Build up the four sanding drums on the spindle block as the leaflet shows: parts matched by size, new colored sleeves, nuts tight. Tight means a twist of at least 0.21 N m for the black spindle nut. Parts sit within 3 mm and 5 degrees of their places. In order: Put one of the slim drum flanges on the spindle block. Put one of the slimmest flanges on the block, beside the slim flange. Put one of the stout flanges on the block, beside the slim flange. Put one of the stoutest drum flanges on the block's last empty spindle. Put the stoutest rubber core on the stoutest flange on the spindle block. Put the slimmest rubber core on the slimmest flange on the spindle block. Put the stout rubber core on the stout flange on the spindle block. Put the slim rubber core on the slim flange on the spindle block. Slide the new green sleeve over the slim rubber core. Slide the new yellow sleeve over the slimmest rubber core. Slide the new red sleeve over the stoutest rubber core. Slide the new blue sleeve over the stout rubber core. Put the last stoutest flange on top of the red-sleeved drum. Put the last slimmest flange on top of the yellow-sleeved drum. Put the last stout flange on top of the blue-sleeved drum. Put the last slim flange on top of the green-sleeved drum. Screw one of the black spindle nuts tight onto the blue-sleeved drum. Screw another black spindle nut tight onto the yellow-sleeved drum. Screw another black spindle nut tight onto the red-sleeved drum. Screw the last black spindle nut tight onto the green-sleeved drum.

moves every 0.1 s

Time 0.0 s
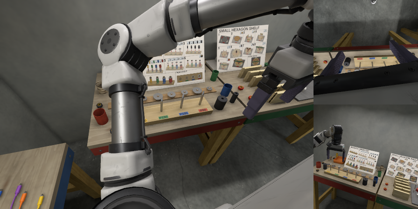C545 R566558299501600500408501462110e486536322 E476546

hold
R500497500
R500490500e500491500
R500481500e500482500
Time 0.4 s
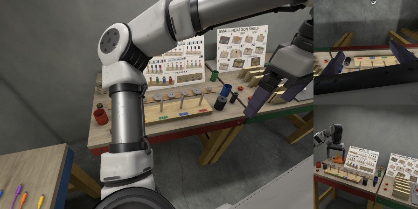C545 R566557299501600500408501462110e486537321 E476546

R500475500e500475500
R500475500e500475500
R500478500e500476500
R500485500e499483501
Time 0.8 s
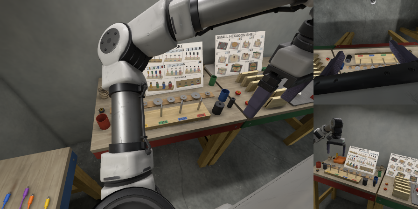C545 R566558299501600500408501462110e486537321 E476546

hold
hold
hold
hold
hold
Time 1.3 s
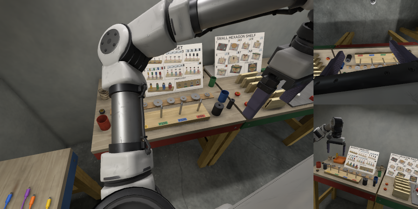C545 R566558299501600500408501462110e486536322 E476546

R499505507500495499460
R498511515499488498460
R496521528498478497460
R495528537498471496500
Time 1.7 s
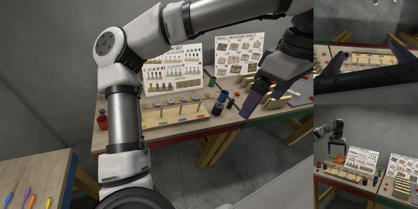C545 R566561303503600499412502452110e481538322 E476546

R494533544498465494460
R493534546498463494465
R493535548497463494500
R494535548497463494500
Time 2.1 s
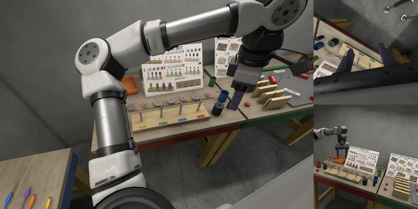C545 R563576323511599499450504413058e470544322 E476546

R494535548498463494500
R493534548499462494500
R493534548499463494500
R493535549500463494500
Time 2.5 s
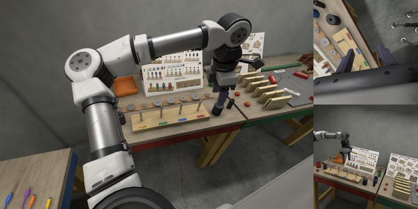C545 R561590342519598503500503400058e462549322 E476546

R493535550501463494500
R493535550502462495500
R492534551503462495500e499510503
R492534551505462496500e503511505
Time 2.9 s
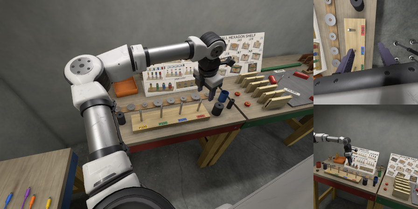C545 R558605362521597515550503413058e460554322 E476546

R491535551506463496500
R491535551506463497500
R491534551506462497500
R491534550506462497500
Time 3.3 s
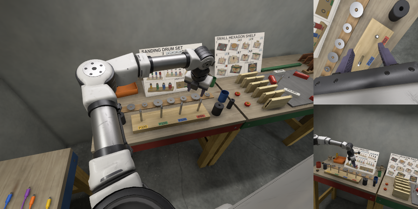C545 R555617380515595529583504444058e465558325 E476546

R490534550506463497500
R490534549506463497500
R490533548507464498500
R492532542506467498500
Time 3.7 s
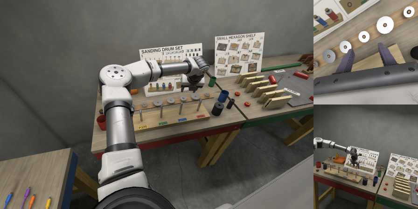C545 R551631400501592540600502493058e475565330 E476546

R495527529504477498500
R498522515503488499500
R499512506502496500500
R501504502
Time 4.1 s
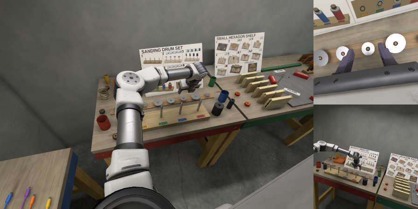C545 R549642410491590543598500521058e482571332 E476546

hold
hold
hold
R500507500
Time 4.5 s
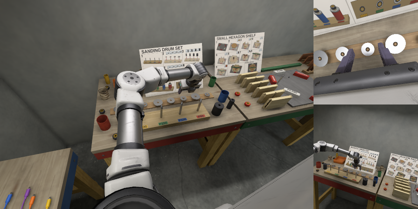C545 R549642410491589544598500521058e482571332 E476546

R500515500
R500525501
R501528502
R501526501
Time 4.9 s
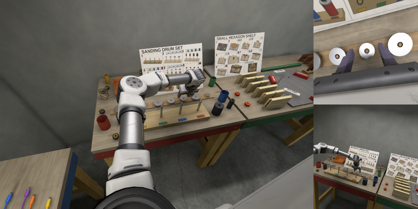C545 R549650411491590544598500521058e483575333 E476546

R501519500
R500509500
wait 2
R500500500500500500460
R500500500500500500460
R500500500500500500460
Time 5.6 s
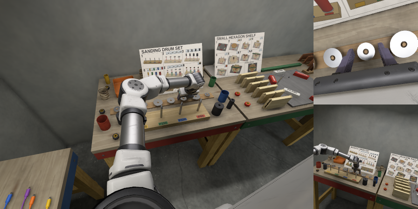C545 R549656411491590544598500521058e484578333 E476546

hold
hold
R500500500500500500460
R500500500500500500490
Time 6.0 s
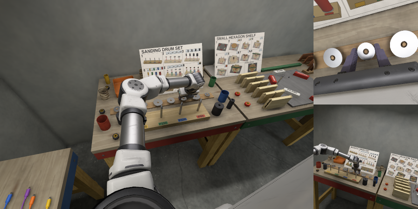C545 R549656411491590544598500521041e484578333 E476546

R500500500500500500490
R500498500500500500490
R500492500
R499482499
R496469495
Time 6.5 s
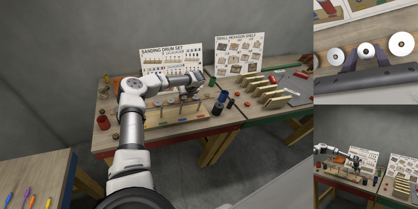C545 R549652410491589544598500521041e483576333 E476546

R491459490
R483456481
R477460473
R470469466
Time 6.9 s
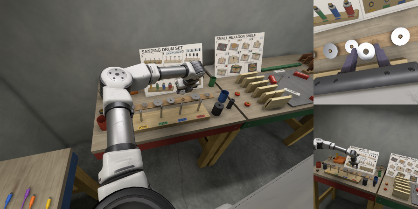C545 R542634402491589544598500521041e473566330 E476546

R466476462
R463483459
R463485458
R463487458
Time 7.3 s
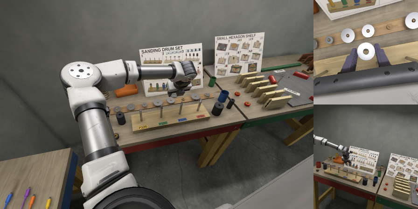C545 R527627387491589544598499521041e455557321 E476546

R463487458
R465489459
R468491463499500501500e464502472
R477499474e474512482
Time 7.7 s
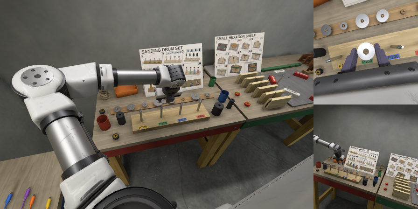C545 R515623373491589544598500521041e440552309 E476546

R486508486
R495509495
R499504498
hold
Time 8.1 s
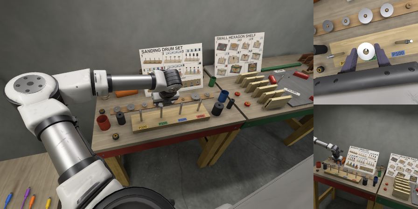C545 R511625369491590544598500520041e435555306 E476546

hold
hold
R499507502
R498514503
R499521502
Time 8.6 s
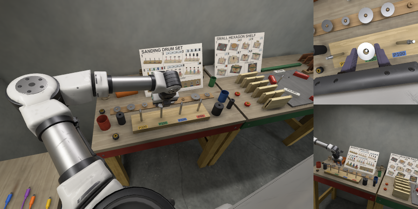C545 R511627370491590543598500521041e435557307 E476546

R500523501
R500528500
R500533500
R499540500
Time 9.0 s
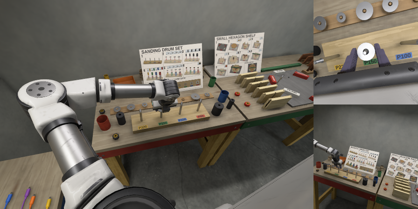C545 R511636370491589544598500520042e436563309 E476546

R499538501
R499528501
R499518501
R500509500
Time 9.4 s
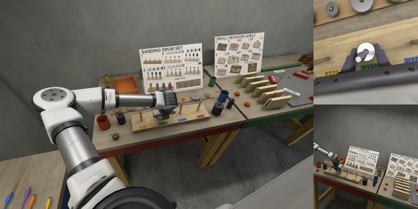C545 R511649370490589544598501520041e436569311 E476546

hold
hold
R499500500500499500515
hold
